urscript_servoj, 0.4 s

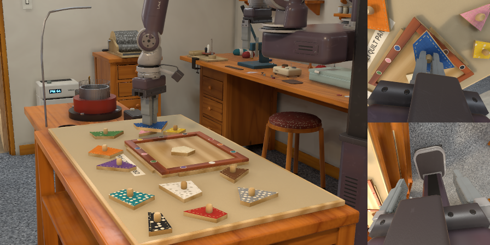R joints -29 19 15 118 0 28 29, 349 -26 1103, 0 0 -100, 0 -100 0, 94. L joints 54 44 30 94 1 12 -38, 278 483 930, 1 0 -100, 29 -96 0, 13. Torso joints 863. Base. Camera -833 1272 1281, 75 -61 -26, -63 -77 0
servoj([-0.5091, 0.3394, 0.2543, 2.0518, 0.0020, 0.4973, 0.5074]) # right
rq_move(0) # right
servoj([0.9340, 0.7645, 0.5244, 1.6408, 0.0216, 0.2058, -0.6567]) # left
rq_move(220) # left
set_torso([0.863])
set_base([0.000, 0.000, 0.0000])

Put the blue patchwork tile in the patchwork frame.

servoj([-0.5085, 0.3407, 0.2540, 2.0503, 0.0007, 0.4976, 0.5079]) # right
servoj([1.0992, 0.7855, 0.5554, 1.6474, -0.0283, 0.1503, -0.7035]) # left
rq_move(255) # left
set_base([0.000, 0.000, 0.0001])
